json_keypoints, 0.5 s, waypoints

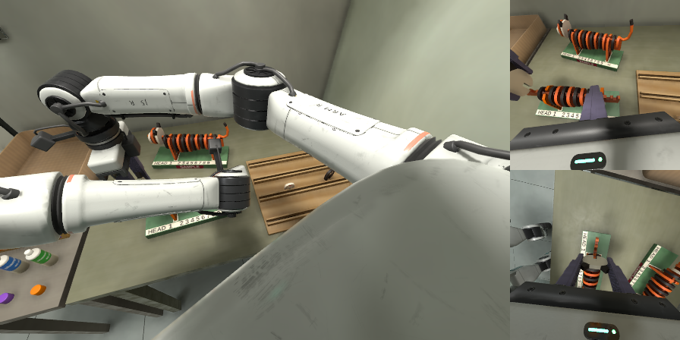R 542 5 174, 0 0 -100, 94 -34 0, 56. L 482 -156 140, 71 -11 -70, -15 -99 0, 0. Base. Head -38 49. Camera 130 -47 588, 52 -40 -76, -61 -79 0
{"right": {"points": [542.0, 5.2, 293.7, 506.3, 18.0, 173.6, 578.1, -8.2, 173.8]}, "left": {"points": [397.1, -143.8, 223.9, 480.8, -166.4, 140.3, 483.8, -146.6, 140.3]}, "base": [0.0, 0.0, 0.000], "head": [-0.661, 0.861]}

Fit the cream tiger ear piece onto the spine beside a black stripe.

{"right": {"points": [542.5, 5.4, 283.6, 511.3, 16.7, 163.5, 574.2, -6.4, 163.7]}, "left": {"points": [398.2, -143.1, 219.8, 480.7, -165.1, 135.0, 483.7, -145.4, 135.1]}}
